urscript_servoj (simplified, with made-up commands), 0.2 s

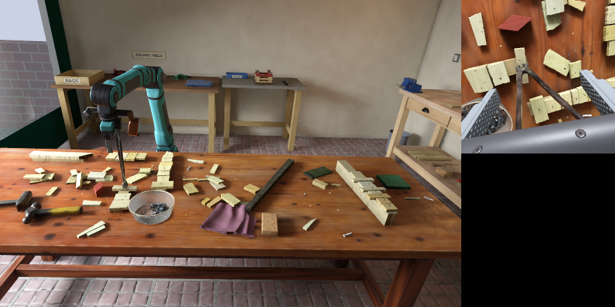R joints 6 13 78 -6 102 -103, 733 -89 1029, -23 -8 -97, -96 -11 24, 104. Base. Camera 1882 379 1543, -90 3 -44, 2 100 4
servoj([0.0974, 0.2226, 1.3570, -0.1087, 1.7829, -1.7995])
rq_move(14)
set_base([0.000, 0.000, 0.0000])

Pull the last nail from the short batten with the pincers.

servoj([0.0978, 0.2227, 1.3568, -0.1069, 1.7845, -1.7963])
set_base([0.000, 0.000, -0.0001])
